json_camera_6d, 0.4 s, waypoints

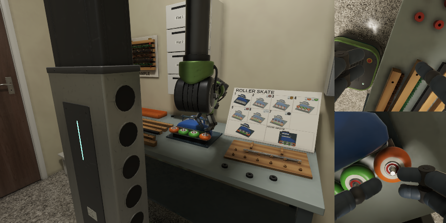R 192 92 932, 2 97 26, 55 21 -81, 17, tips 0 -18 130, 12 16 131, -12 16 131. L -416 -13 1095, 2 97 26, 36 -25 90, 65, tips 0 42 146, 12 -40 147, -12 -41 146. Base. Camera 426, -3 -97 -26
{"right": {"position": [0.192, 0.092, 0.932], "rotation": [0.832, -0.160, 0.531, 0.554, 0.206, -0.806], "gripper": 0.017, "thumb": [0.000, -0.018, 0.130], "index": [0.012, 0.016, 0.131], "middle": [-0.012, 0.016, 0.131]}, "left": {"position": [-0.416, -0.013, 1.095], "rotation": [-0.931, -0.072, 0.358, 0.365, -0.250, 0.897], "gripper": 0.065, "thumb": [0.000, 0.042, 0.146], "index": [0.012, -0.040, 0.147], "middle": [-0.012, -0.041, 0.146]}, "base": [0.000, 0.000, 0.000]}

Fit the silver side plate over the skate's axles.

{"right": {"position": [0.308, 0.086, 0.867], "rotation": [0.990, -0.068, 0.127, 0.135, 0.136, -0.982], "gripper": 0.032, "thumb": [0.000, -0.025, 0.130], "index": [0.012, 0.024, 0.131], "middle": [-0.012, 0.024, 0.131]}, "left": {"position": [-0.416, -0.013, 1.095], "rotation": [-0.931, -0.072, 0.358, 0.365, -0.250, 0.897], "gripper": 0.065, "thumb": [0.000, 0.042, 0.145], "index": [0.012, -0.041, 0.147], "middle": [-0.012, -0.040, 0.146]}, "base": [0.000, 0.000, 0.001]}
